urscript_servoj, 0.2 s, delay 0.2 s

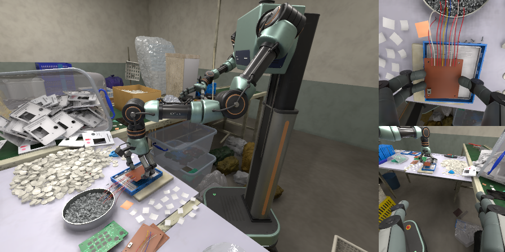R joints -46 64 131 102 -16 18, 348 -190 950, 51 73 -46, 84 -54 9, 126, tips 0 -75 146, 12 74 147, -12 74 147. L joints 28 15 63 13 -92 135, 553 367 789, -1 1 -100, 78 -62 -1, 56, tips 0 38 135, 12 -35 133, -12 -35 133. Torso joints 757. Camera 407 915 1194, -4 -93 -37, -100 3 5
servoj([-0.8075, 1.1215, 2.2909, 1.7773, -0.2753, 0.3106]) # right
rq_move(0) # right
set_thumb([0.000, -0.075, 0.146]) # right
set_index([0.012, 0.074, 0.147]) # right
set_middle([-0.012, 0.074, 0.147]) # right
servoj([0.4824, 0.2615, 1.0977, 0.2210, -1.5981, 2.3549]) # left
rq_move(142) # left
set_thumb([0.000, 0.038, 0.135]) # left
set_index([0.012, -0.035, 0.133]) # left
set_middle([-0.012, -0.035, 0.133]) # left
set_torso([0.757])

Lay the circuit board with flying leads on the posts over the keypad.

servoj([0.4808, 0.2638, 1.0962, 0.2234, -1.5950, 2.3540]) # left
rq_move(172) # left
set_thumb([0.000, 0.026, 0.131]) # left
set_index([0.012, -0.027, 0.131]) # left
set_middle([-0.012, -0.027, 0.131]) # left
